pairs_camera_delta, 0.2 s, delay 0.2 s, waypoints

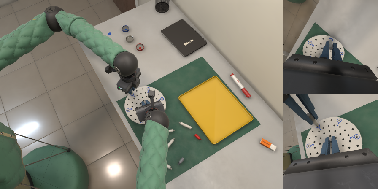R 16 41 997, -19 -29 94, 94 -31 10, 7. L -48 -21 997, 5 44 90, 52 -77 35, 11. Camera 934, -6 -44 -89

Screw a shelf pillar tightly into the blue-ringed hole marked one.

R: position x=+0 y=+2 z=+5 rotation rx=-0.5 ry=+0.1 rz=+0.4 grip=+1 | L: position x=-1 y=+0 z=+2 rotation rx=-0.2 ry=+0.4 rz=+0.2 grip=-10
